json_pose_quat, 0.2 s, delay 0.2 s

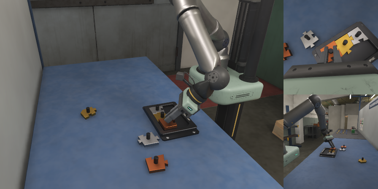R 439 328 51, 56 -32 -76, -49 -87 0, 13. Base. Camera 748 951 517, -28 -84 -47, -95 31 0
{"arm": {"position": [0.439, 0.328, 0.051], "rotation": [0.087, 0.909, -0.237, 0.332], "gripper": 0.013}, "base": [0.000, 0.000, 0.000]}

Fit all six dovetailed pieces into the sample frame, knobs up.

{"arm": {"position": [0.439, 0.327, 0.044], "rotation": [0.087, 0.909, -0.237, 0.333], "gripper": 0.000}}
